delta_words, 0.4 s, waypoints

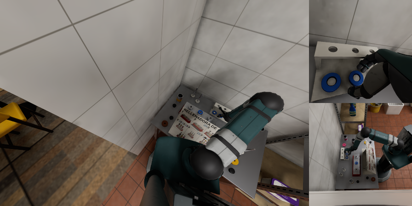R 632 900 391, -12 95 27, 96 4 28, 51, tips 15 14 124, 24 80 126, 6 80 125. Base. Camera 931, 0 86 51, 100 0 0

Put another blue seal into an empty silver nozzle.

R down 4 tipaway 0 close 2t500503500i500497500m500498500 B500500500
